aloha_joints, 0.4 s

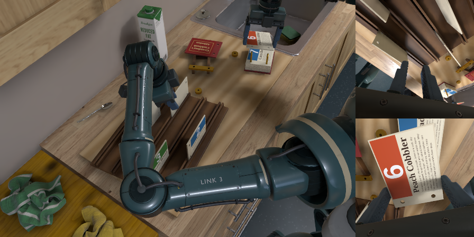R joints 96 12 -94 55 -73 86 -107, 577 -43 141, -5 19 -98, -51 -85 -14, 89. L joints 80 76 -61 103 106 -96 -78, 422 349 202, 9 -31 -95, 94 -28 18, 24. Torso joints 439. Base. Camera -187 559 878, 61 -22 -76, -43 -90 -8
[1.396, 1.323, -1.059, 1.803, 1.849, -1.679, -1.357, 0.22, 1.681, 0.206, -1.645, 0.965, -1.279, 1.499, -1.861, 0.81, 0.439, 0.000, 0.000, 0.000]

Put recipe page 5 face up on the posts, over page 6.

[1.359, 1.392, -1.084, 1.759, 1.770, -1.710, -1.202, 0.22, 1.686, 0.139, -1.736, 0.851, -1.363, 1.522, -1.726, 0.76, 0.439, 0.000, 0.000, 0.000]
